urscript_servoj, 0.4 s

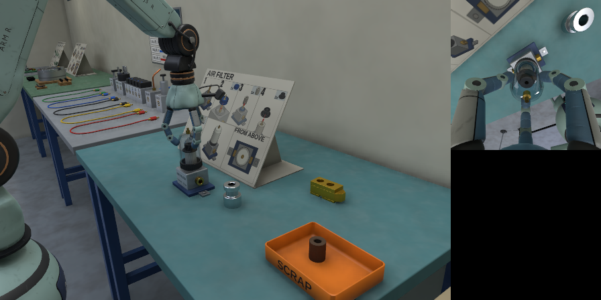R joints -13 12 108 -3 50 167, 416 99 137, 0 0 -100, -88 -48 0, 49, tips 0 -31 146, 29 17 146, -28 16 146. Torso joints 205. Base. Camera 19 -712 439, 50 79 -35, 83 -55 -6
servoj([-0.2311, 0.2060, 1.8898, -0.0546, 0.8677, 2.9067])
rq_move(167)
set_thumb([0.000, -0.031, 0.146])
set_index([0.029, 0.017, 0.146])
set_middle([-0.028, 0.016, 0.146])
set_torso([0.205])
set_base([0.000, 0.000, 0.0000])

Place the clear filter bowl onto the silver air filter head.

servoj([-0.2284, 0.2032, 1.8934, -0.0529, 0.8672, 2.3892])
rq_move(144)
set_thumb([0.000, -0.040, 0.146])
set_index([0.035, 0.021, 0.147])
set_middle([-0.035, 0.020, 0.146])
set_base([0.000, 0.000, 0.0001])
